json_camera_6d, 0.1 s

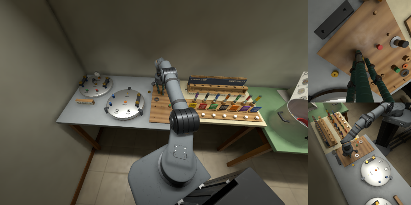R 70 -95 1106, 8 63 77, 99 1 -11, 36. Base. Head -28 51. Camera 834, 0 -63 -78
{"arm": {"position": [0.070, -0.095, 1.106], "rotation": [0.075, -0.775, 0.627, 0.994, 0.007, -0.110], "gripper": 0.036}, "base": [0.000, 0.000, 0.000], "head": [-0.490, 0.893]}

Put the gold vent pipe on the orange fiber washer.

{"arm": {"position": [0.070, -0.096, 1.107], "rotation": [0.075, -0.776, 0.627, 0.994, 0.008, -0.110], "gripper": 0.025}, "base": [0.000, 0.000, 0.000], "head": [-0.489, 0.892]}
